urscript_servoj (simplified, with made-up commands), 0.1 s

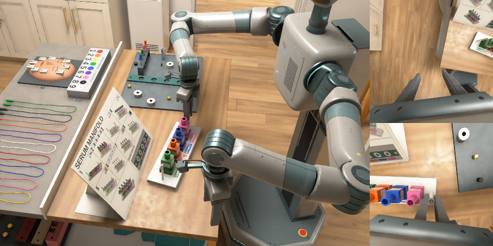R joints 80 28 -87 117 -98 92 -56, 499 -75 94, -1 0 -100, -58 -81 1, 18. L joints 104 70 -89 95 -84 103 -154, 554 520 277, 0 0 -100, 0 -100 0, 71. Torso joints 759. Base. Camera 754 1086 1181, -15 -71 -69, -98 19 2
right: servoj([1.3904, 0.4921, -1.5205, 2.0445, -1.7180, 1.6076, -0.9742])
right: rq_move(219)
left: servoj([1.8100, 1.2250, -1.5516, 1.6633, -1.4663, 1.8038, -2.6901])
left: rq_move(114)
set_torso([0.759])
set_base([0.000, 0.000, 0.0000])

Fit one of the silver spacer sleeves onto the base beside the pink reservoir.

right: servoj([1.3715, 0.4950, -1.5330, 2.0397, -1.7435, 1.5942, -0.9811])
right: rq_move(226)
set_base([0.000, 0.000, 0.0001])
